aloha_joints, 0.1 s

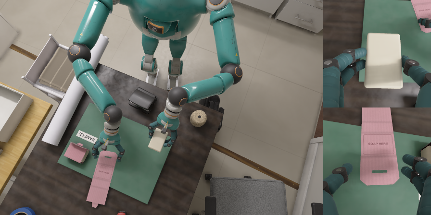R joints 99 41 -68 64 -135 65 -34, 782 -162 887, 68 -13 -73, -9 -99 9, 84, tips 0 -51 145, 12 50 147, -12 50 147. L joints 90 39 -40 88 -133 83 -52, 687 66 963, 60 -18 -78, -30 -96 -1, 53, tips 0 46 145, 12 -25 146, -12 -24 146. Torso joints 408. Base. Camera 813 76 1919, -27 -3 -96, -13 99 1
[1.571, 0.689, -0.700, 1.536, -2.318, 1.454, -0.916, 0.42, 0.000, 0.046, 0.145, 0.012, -0.025, 0.146, -0.012, -0.024, 0.146, 1.728, 0.712, -1.182, 1.117, -2.360, 1.137, -0.585, 0.67, 0.000, -0.051, 0.145, 0.012, 0.050, 0.147, -0.012, 0.050, 0.147, 0.408, 0.000, 0.000, 0.000]

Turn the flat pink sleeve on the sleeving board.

[1.571, 0.690, -0.699, 1.537, -2.318, 1.454, -0.916, 0.30, 0.000, 0.034, 0.145, 0.012, -0.016, 0.144, -0.012, -0.014, 0.144, 1.712, 0.694, -1.183, 1.056, -2.357, 1.087, -0.608, 0.67, 0.000, -0.051, 0.145, 0.012, 0.051, 0.147, -0.012, 0.051, 0.147, 0.408, 0.000, 0.000, 0.000]
